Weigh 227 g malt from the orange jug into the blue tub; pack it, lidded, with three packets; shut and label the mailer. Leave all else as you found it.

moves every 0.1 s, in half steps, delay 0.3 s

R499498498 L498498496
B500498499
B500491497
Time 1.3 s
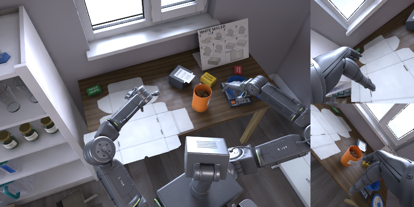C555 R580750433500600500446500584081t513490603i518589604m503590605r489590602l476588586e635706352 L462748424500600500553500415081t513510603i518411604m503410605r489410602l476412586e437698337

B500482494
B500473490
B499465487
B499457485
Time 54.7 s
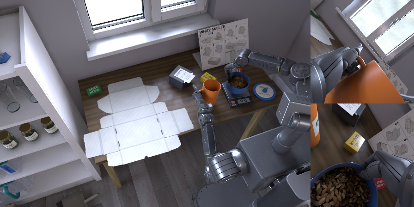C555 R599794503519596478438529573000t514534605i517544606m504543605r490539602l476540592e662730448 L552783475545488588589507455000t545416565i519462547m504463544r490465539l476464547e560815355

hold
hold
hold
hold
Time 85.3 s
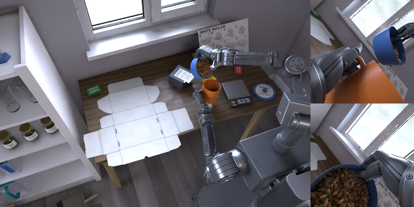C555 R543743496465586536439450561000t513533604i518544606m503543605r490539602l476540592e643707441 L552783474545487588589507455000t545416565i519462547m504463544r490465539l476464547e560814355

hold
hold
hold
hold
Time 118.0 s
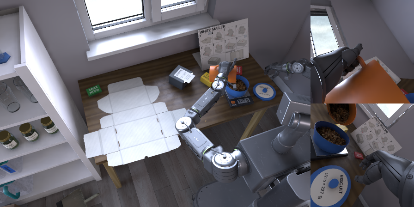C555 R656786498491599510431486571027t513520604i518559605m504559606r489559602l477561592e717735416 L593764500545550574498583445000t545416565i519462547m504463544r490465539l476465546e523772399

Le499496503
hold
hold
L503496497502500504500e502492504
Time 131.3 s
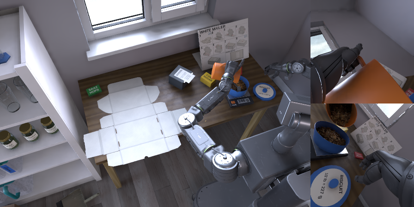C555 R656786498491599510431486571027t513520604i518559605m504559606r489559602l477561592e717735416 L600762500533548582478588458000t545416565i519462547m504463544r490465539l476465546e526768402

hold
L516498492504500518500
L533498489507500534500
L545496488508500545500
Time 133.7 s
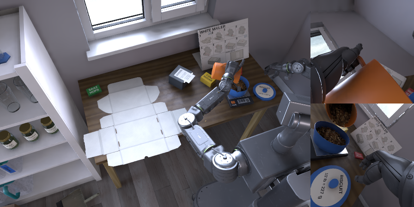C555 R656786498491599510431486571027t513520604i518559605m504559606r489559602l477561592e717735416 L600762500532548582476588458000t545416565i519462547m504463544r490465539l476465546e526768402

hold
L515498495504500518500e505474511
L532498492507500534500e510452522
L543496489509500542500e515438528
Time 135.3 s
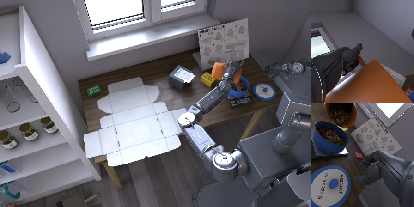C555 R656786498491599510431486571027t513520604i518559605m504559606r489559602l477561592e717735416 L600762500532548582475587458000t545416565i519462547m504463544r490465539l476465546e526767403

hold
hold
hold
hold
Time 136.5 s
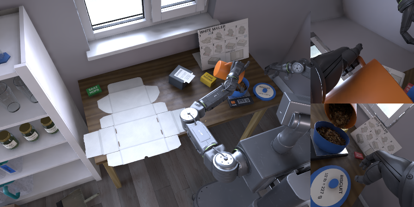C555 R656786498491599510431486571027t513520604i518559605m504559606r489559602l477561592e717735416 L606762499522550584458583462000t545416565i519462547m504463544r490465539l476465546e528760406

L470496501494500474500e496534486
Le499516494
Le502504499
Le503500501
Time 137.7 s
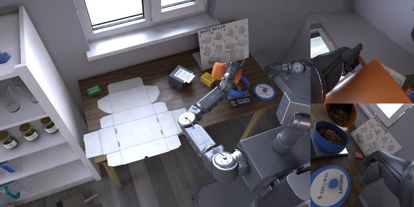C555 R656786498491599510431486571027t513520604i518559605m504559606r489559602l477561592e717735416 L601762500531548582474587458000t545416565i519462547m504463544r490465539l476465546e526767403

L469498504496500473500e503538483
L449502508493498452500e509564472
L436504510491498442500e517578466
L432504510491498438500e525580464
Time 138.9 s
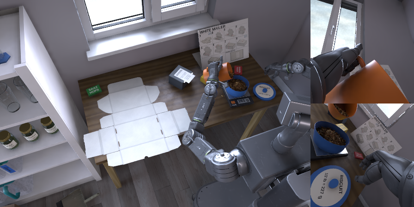C555 R656786498491599510431486571027t513520604i518559605m504559606r489559602l477561592e717735416 L580762504557525578536578449000t545416565i519462547m504463544r490465539l476464545e533789392

L437502503488496435500e520514491
L440502486485490439500e507518481
L447500461481482445500e494528468
L455506431475474450500e492540451
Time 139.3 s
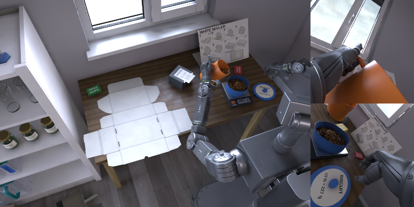C555 R656786498491599510431486571027t513520604i518559605m504559606r489559602l477561592e717735416 L567762506564505577564552444000t545416565i519462547m504463544r490465539l476464545e538793390

L465516406469468457500e493546437
L474540402468468464500e485542434
L482574418475474474500e488538435
L487596444483482483500e499534441
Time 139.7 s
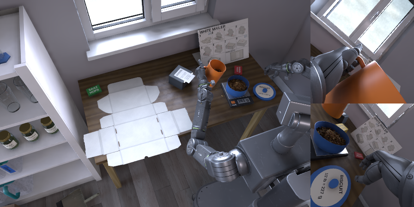C555 R656786498491599510431486571027t513520604i518559605m504559606r489559602l477561592e717735416 L558763499554494584583521448000t545416565i519462547m504463544r490465539l476464545e538798384

L493592470491490491500e512528455
L499570487
L502538495
hold
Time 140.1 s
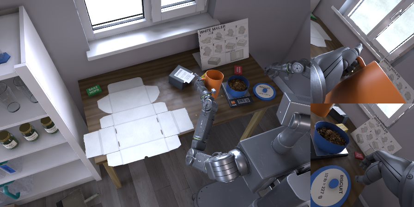C555 R656786498491599510431486571027t513520604i518559605m504559606r489559602l477561592e717735416 L554775486541499591591502459000t545416565i519462547m504463544r490465539l476464545e536805373

hold
L498498496
hold
L498498496499500498500
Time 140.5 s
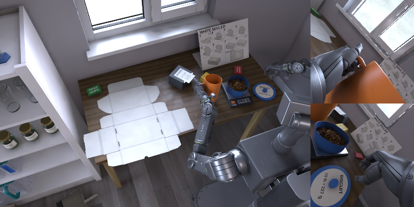C555 R656786498491599510431486571027t513520604i518559605m504559606r489559602l477561592e717735416 L554782486540500592592501460000t545416565i519462547m504463544r490465540l476464545e539808369

hold
hold
L499496498499500498500
hold
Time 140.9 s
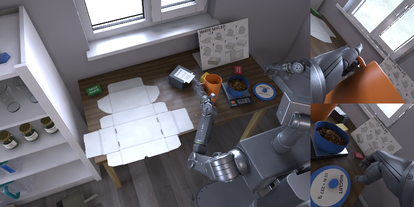C555 R656786498491599510431486571027t513520604i518559605m504559606r489559602l477561592e717735416 L554782486540500592592500460000t545416565i519462547m504463544r490465540l476464545e539808368

hold
hold
hold
hold
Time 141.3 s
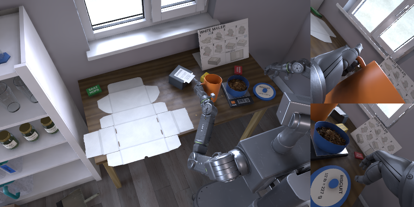C555 R656786498491599510431486571027t513520604i518559605m504559606r489559602l477561592e717735416 L554782486540500592592500460000t545416565i519462547m504463544r490465540l476464545e539808368

hold
hold
hold
hold
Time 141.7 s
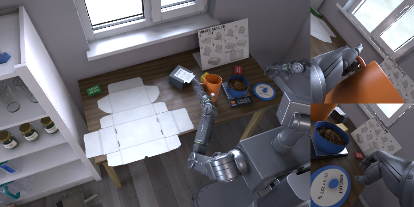C555 R656786498491599510431486571027t513520604i518559605m504559606r489559602l477561592e717735416 L554782486540500592592500460000t545416565i519462547m504463544r490465540l476464545e539808369

hold
hold
hold
hold
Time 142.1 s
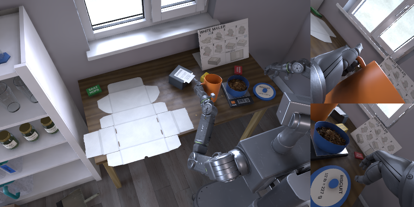C555 R656786498491599510431486571027t513520604i518559605m504559606r489559602l477561592e717735416 L554782486540500592592500460000t545416565i519462547m504463544r490465540l476464545e539808369

L502506490
L504514485
L503520479
L502520475
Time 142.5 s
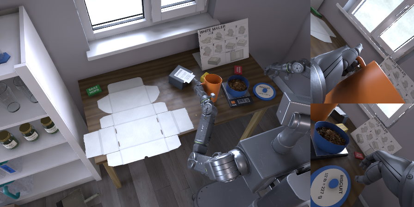C555 R656786498491599510431486571027t513520604i518559605m504559606r489559602l477561592e717735416 L554782486540500592592500460000t545416565i519462547m504463544r490465540l476464545e539808369

L497518475
L494520474
L493520475
L493520475
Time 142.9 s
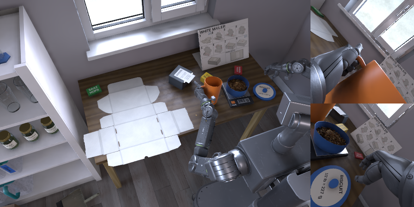C555 R656786498491599510431486571027t513520604i518559605m504559606r489559602l477561592e717735416 L555786482540500592592500460000t545416565i519462547m504463544r490465540l476464545e540810365

L496514482i500498500e494504483
Lt502500500
L498504496t504501501
Lt506502501
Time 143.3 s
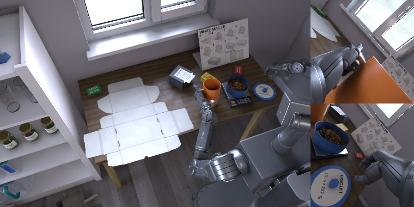C555 R656786498491599510431486571027t513520604i518559605m504559606r489559602l477561592e717735416 L554789478540500592592500460000t545416565i519462546m504463544r490465540l476464546e540811361

Lt506503501
Lt504502501
hold
Li500499498m500499498r500499498
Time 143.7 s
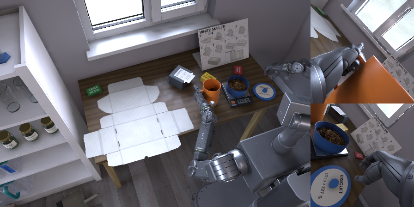C555 R656786498491599510431486571027t513520604i518559605m504559606r489559602l477561592e717735416 L554789478540499592592500460000t551418566i519462546m504463544r490465540l476464546e539811359

L497504499i500500505m500501506r500502505l500501503
L497504497i499496524m500497527r501500525l499495519
L496504495i500476540m500477545r500483543l498484527
Li501469535m500468540r499468542l495477525
L497500497l497482513
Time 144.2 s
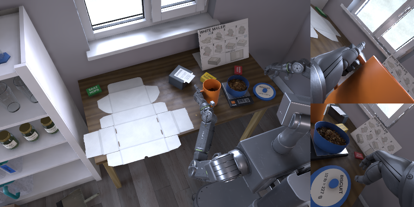C555 R656786498491599510431486571027t513520604i518559605m504559606r489559602l477561592e717735416 L554789478540500592592500460000t555420567i519463549m504464547r490466542l477465548e539812359

L496500495i500488504m500485507l500492504
Li500496500m500492502r500493501l500497501
L496500495i500499500r500497500
L496498495
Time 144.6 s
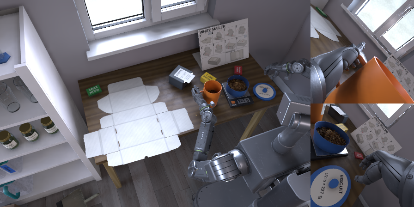C555 R656786498491599510431486571027t513520604i518559605m504559606r489559602l477561592e717735416 L553790477540500592592500460000t554420567i519434588m504435592r489439588l473444576e539812359

L496498495
L496500495
L496500495
L496500495
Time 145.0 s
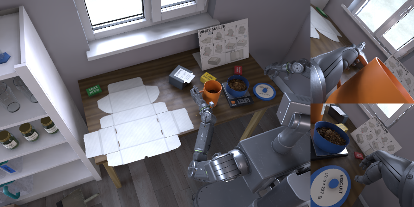C555 R656786498491599510431486571027t513520604i518559605m504559606r489559602l477561592e717735416 L553790477540500592592499460000t554419567i519433588m504430593r489434589l473443577e538812358

L495498494
L481498498
L464496503
L444486502
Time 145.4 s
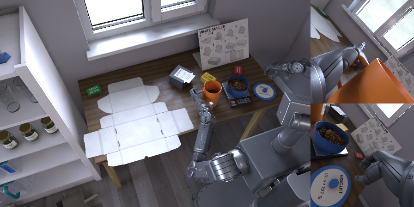C555 R656786498491599510431486571027t513520604i518559605m504559606r489559602l477561592e717735416 L552790477540500592592499460000t554419567i519433588m504430593r489434589l473443577e538812358

L430472493e437482498
L428460483e428478492
L435456475e431476488
L458464480
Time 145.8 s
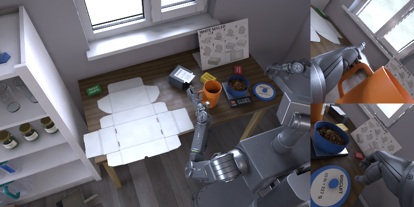C555 R656786498491599510431486571027t513520604i518559605m504559606r489559602l477561592e717735416 L546789477540500592592499460000t554419567i519433588m504430593r489434589l473443577e535811358

hold
L493492494
hold
hold
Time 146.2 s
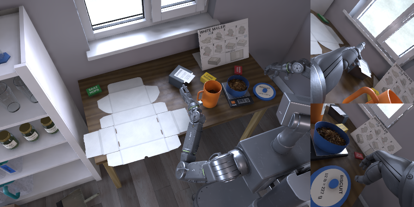C555 R656786498491599510431486571027t513520604i518559605m504559606r489559602l477561592e717735416 L536783474540500592592499460000t554419567i519433588m504430593r489434589l473443577e523807356

hold
R499492498e499492503 L499492498e501494502
R499478498e499478503 L499480498e501480502
R499460498e499460503 L499462498e501462502
R498444496e498448501 L498446496e499450503
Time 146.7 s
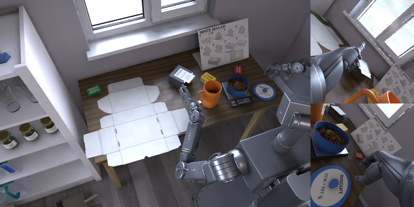C555 R656786498491599510431486571027t513520604i518559605m504559606r489559602l477561592e717735416 L536782474540500592592499460000t554419567i519433588m504430593r489434589l473443577e522807356

R498434496e500444500 L498436496e495444504
R498436496e500446500 L498436496e495444504
R499442498e498448501 L499442498e499446503
R499446498e499448503 L499446498e501448502
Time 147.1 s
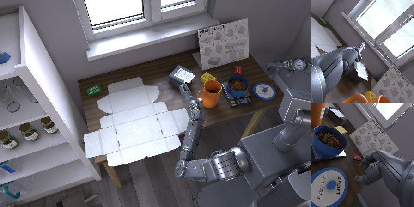C555 R656779498491599510431486571027t513520604i518559605m504559606r489559602l477561592e717730416 L536775474540500592592499460000t554419567i519433588m504430593r489434589l473443577e522802356

R499446498e499448503 L499446498e501448502
R498446496e499446503 L499448498e501448502
R498450496e499446503 L499450498e502448499
R498460496e497448503 L499460498e505452497
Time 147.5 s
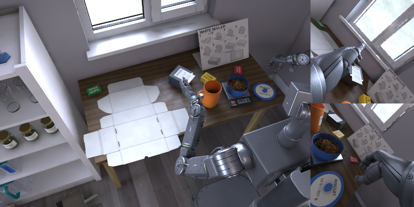C555 R656770498491599510431486571027t513520604i518559605m504559606r489559602l477561592e717721416 L536765474540500592592500460000t554419567i519433588m504430593r489434589l473443577e522792356

R499476498 Le505468497
R499488498
hold
hold
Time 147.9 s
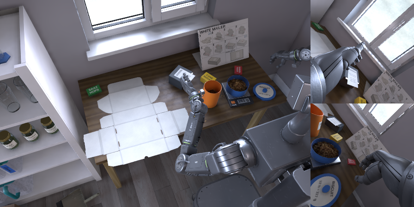C555 R656762498491599510431486571027t513520604i518559605m504559606r489559602l477561592e717712416 L536757474540500592592499460000t554419567i519433588m504430593r489434589l473443577e522783356

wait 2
B500502500
B501507500
B501515499
B502524499
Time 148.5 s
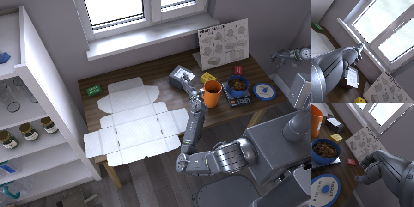C555 R656761498491599510431486571027t513520604i518559605m504559606r489559602l477561592e717710416 L536757474540500592592499460000t554419567i519433588m504430593r489434589l473443577e522782356

B503532499
B503540499
B503547499
B504553499
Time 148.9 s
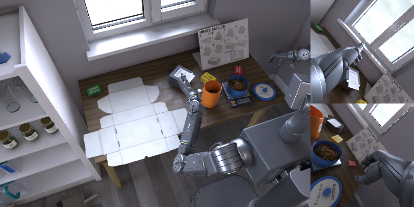C555 R652761497490599510432486572027t513520604i518559605m504559606r489559602l477561592e711709415 L531757473540500592592500460000t554419567i519433588m504430593r489434589l473443577e516782354

B505558498
B506563498
B506567498
B506569498
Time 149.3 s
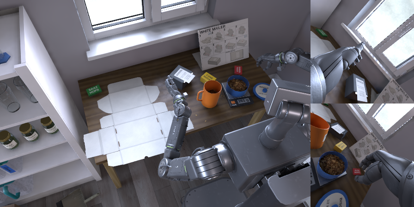C555 R633761491491599510432486572027t513520604i518559605m504559606r489559602l477561592e693709409 L512757467540500591591500460000t554419567i519433588m504430593r489434589l473443577e498782349

L498498496 B505570498
B505571498
B506571498
B506569498
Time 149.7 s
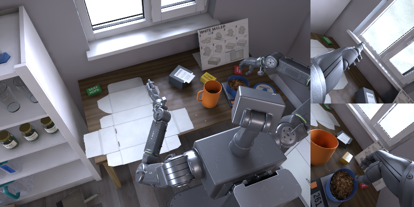C555 R606761484491599510432486572027t513520604i518559605m504559606r489559602l477561592e666709401 L485757461541500591591499459000t554419567i519433588m504430593r489434589l473443577e470782343

B506566498
B505563498
B505558498
B504552498
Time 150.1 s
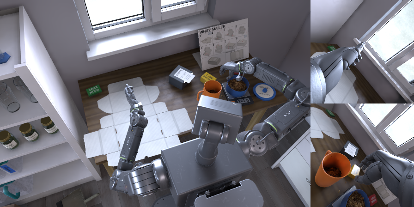C555 R578761476491599510433486573027t513520604i518559605m504559606r489559602l477561592e637710393 L456757454542500591591499458000t554419567i519433588m504430593r489434589l473443577e441782336

B504546499
B503539499
B503532499
B502523499
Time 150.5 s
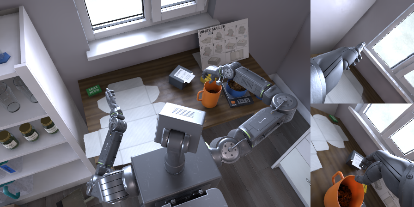C555 R554761470491599510433486573027t513520604i518559605m504559606r489559602l477561592e613710386 L432757448542500591591499458000t554419567i519433588m504430593r489434589l473443577e417782330

B501515500
hold
hold
hold
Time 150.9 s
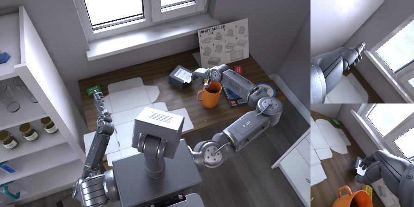C555 R540761466491599510433486573027t513520604i518559605m504559606r489559602l477561592e599710383 L419757445543500591591499457000t554419567i519433588m504430593r489434589l473443577e403782327

hold
hold
hold
Lt502502501i500499502
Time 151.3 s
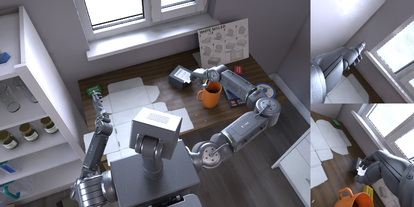C555 R539761466491599510433486573027t513520604i518559605m504559606r489559602l477561592e598710382 L418757444542500591591500458000t554419567i519433588m504430593r489434589l473443577e401782327

Lt509516511i498496509m500507498r500503499
Lt506542527i496488515m500520491r500515494l501506498
Lt485566535i495482513m500529479r501527481l504517490
Lt455573526i495485506m501525474r502526473l507522480
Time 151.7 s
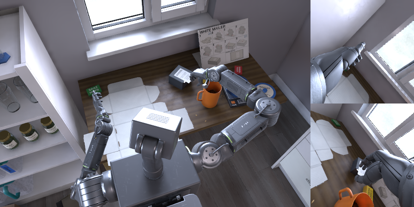C555 R539761466491599510433486573027t513520604i518559605m504559606r489559602l477561592e598709382 L418757444542500591591499458000t554420567i519432589m504430593r489434589l473443577e401782327

Lt454553512r502516477l505517479
Lt472529500m501505490l506509485
Lt491512497m500502496r501501495l504502493
Lt494505498r500501496l502501496
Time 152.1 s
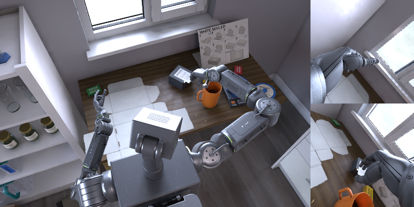C555 R539761466491599510433486573027t513520604i518559605m504559606r489559602l477561592e598710382 L418757445542500591591499458033t545481604i514413604m504458574r490460571l476459567e401782327

Ri500501500 Lt495502499
Rt500494501i499508502m500495497r501497498
Rt500483502i498518502m500484483r501484489l502490497
Rt500476500i496524499m501478466r502474472l505477486
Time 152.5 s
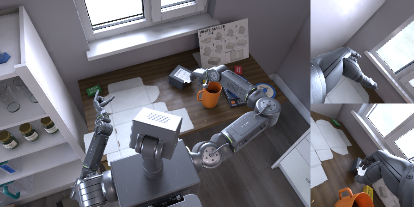C555 R539761466491599510433486573027t513520604i518559605m504559606r489559602l477561592e598710382 L418757445542500591591500458060t516510603i513411604m505463563r492465558l482467552e401782327

Rt500476497i496521496m502484466r502479463l505474470
Rm501495476r501491468l503483465
Ri499506498r500500484
Rm500500495r500500494l500500488
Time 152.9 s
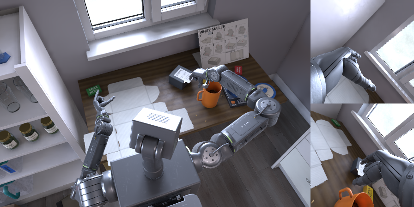C555 R539761466491599510433486573042t513504606i516576607m504542588r490542590l479549588e598710382 L418757445542500591591499458060t513511603i513411604m505464563r491466556l482467550e401782327

Rm500500498
Rr500500498l500501498
Rr500500498
Rl500500499
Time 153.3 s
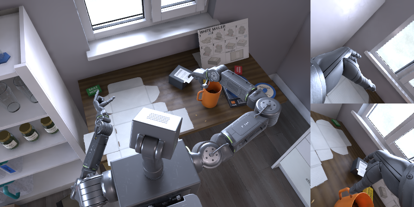C555 R539761466491599510433486573061t512490603i513589603m505537564r491533559l482532553e598710382 L418757445542500591591499458060t513511603i513411604m505464563r491466556l482467550e401782327

Rr500500499
hold
Rr500501499
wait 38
R496496500t500502501i500498501 L499500498498500501500t500498501
R476484511495506498500t500510500i499489499 L498500496485502511500t500491500i500506502
R451476527488512497500t500514496i499482490 L500502496473504522500t500487495i500511497
R417488545481518498500t500515490i500485488 L497504495462508531500t500486489i500512494
R392510557478520501500t501511487i501491489 L497506495458514533500t500488488i500511488
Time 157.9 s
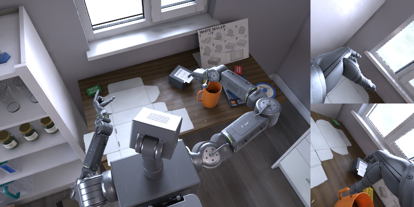C555 R539761466491599510433486573061t512489603i513589604m505537563r492534556l482533550e598709383 L418757445542500591591499458060t513510603i513411604m505464563r491466556l482467550e401782327

R377532557484514508500t500506491i500497495 L497506497454520534500t500495493i500509489
R371546554494506516500t500504495i500498498e401504581 L497502499454524534500t500495496i500503494e425418537
R372550542509496529500t499502499i500498499m500500499e420526561 L496500500454530534500t500498498i500501498
R375546530524486537500t500504500i501495499m500500498r500500498l501500498 L494498501457534535500t500496499i500503500m500500499r500500499l500500499
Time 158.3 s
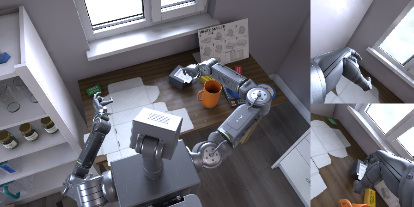C555 R528760473492600501440494580034t513507595i513570593m505537563r492534556l482533550e588704394 L418759444544524587589505454036t513494595i513426599m505464563r491466556l482467550e391775330

R387538517532480540500t500501500i500500501m501500500r500500499l501500500 L492498502462538533500t500500499i500501499l500499500
R400528509538476540500i500502501m500500501 L492500502466542531500t500496499i500502499
R419520502539476537500m500500501r500500501l500500501 L492504502470544530500t500492498i501507497m500500498r500500498l501499498
R434516495539476532500i500501500 L492508502473546528500t500501500i500500499m500500501r501500500l501500500
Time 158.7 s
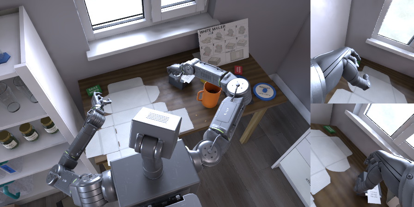C555 R505767481479598502440486579028t512511591i513566591m505537562r492534555l482533550e573707406 L418760444548554569579507439029t513489591i513431593m505464563r491466556l482467550e379761336

R444512493540476530500 L489512501478548528500i500498500m500500501r500500501
R449512490539474528500 L488518499480550529500
R455512488543472526500 L486526498485552529500
R458516482544468524500 L483534497487554528500
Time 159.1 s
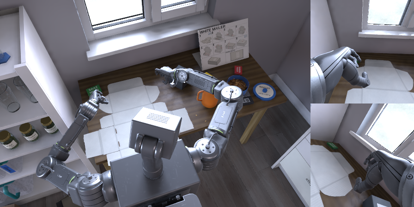C555 R489771482458589517436457564028t513511591i513568592m505537562r492534555l482533550e570724407 L416762444551574544560507420021t513484590i514436590m505464561r492466554l482467549e374750340

R467520471548462517500 L481544493491556528500
R477528460548456509500 L480554490496556530500
R502538446538454487500e484528490 L477564484501556530500
R525546440522456466500 L476574481504554531500
